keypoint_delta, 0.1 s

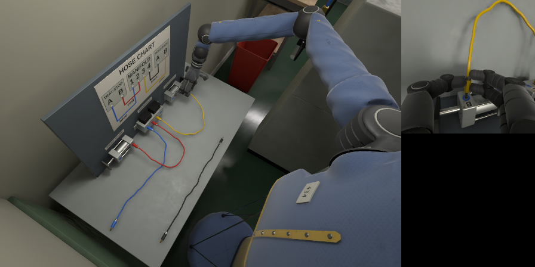R 58 941 803, -18 95 -26, -47 -32 -82, 4, tips 0 -15 158, 15 11 161, -15 13 161. Base. Camera 1011, 13 86 49, 99 -15 0

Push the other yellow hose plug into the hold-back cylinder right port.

R495500502499498496503501504t500513493i500488493m500488494 B500500500
